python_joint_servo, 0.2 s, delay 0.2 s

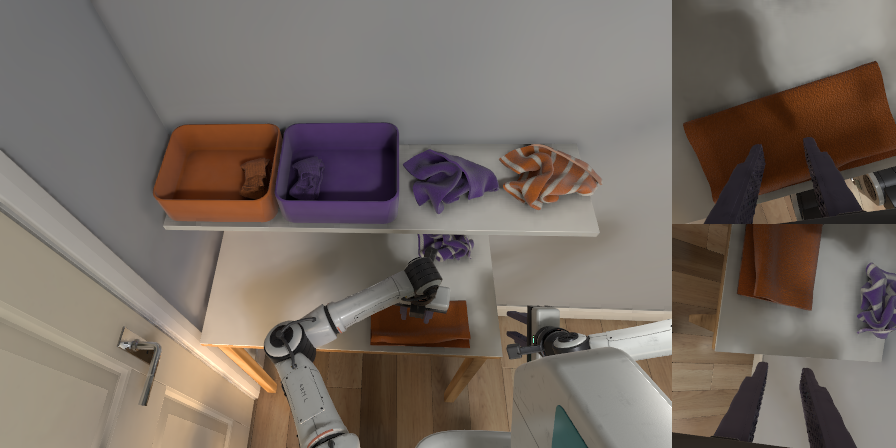R joints 109 33 -128 133 -133 59 23, 427 -104 851, 49 14 -86, 87 0 50, 36. L joints 64 31 -71 101 -113 98 56, 453 122 816, 3 -1 -100, -15 -99 0, 44. Torso joints 328. Base. Camera 61 202 1923, 51 11 -86, 6 -99 -8
right.servo_j([1.906, 0.577, -2.237, 2.319, -2.316, 1.031, 0.404])
right.gripper.move(0.036)
left.servo_j([1.113, 0.538, -1.236, 1.759, -1.965, 1.703, 0.976])
left.gripper.move(0.044)
torso.move(0.328)
base.move(0.000, 0.000, 0.000)

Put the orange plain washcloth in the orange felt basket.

right.servo_j([1.862, 0.625, -2.195, 2.318, -2.318, 1.057, 0.348])
right.gripper.move(0.038)
left.servo_j([1.103, 0.487, -1.235, 1.695, -1.972, 1.718, 1.098])
torso.move(0.329)
